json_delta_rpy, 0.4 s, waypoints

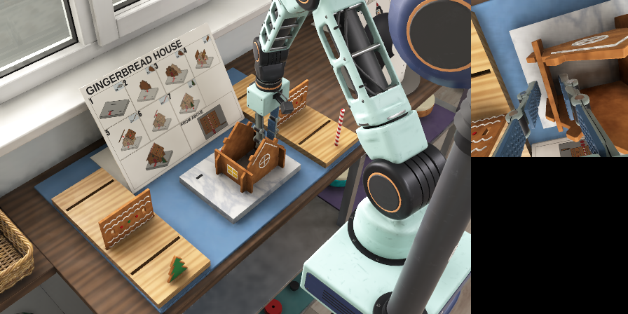R 471 -163 92, -1 -1 -100, 0 100 -1, 31. Base. Camera -178 627 1052, 49 -51 -71, -72 -70 0

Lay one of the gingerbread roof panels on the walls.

{"arm": {"position": {"x": -0.1, "y": 0.0, "z": 5.1}, "rotation": {"roll": 0.0, "pitch": -0.1, "yaw": 0.0}, "grip": 0.25}, "base": {"forward": -0.1, "left": -0.1, "turn_left": 0.0}}
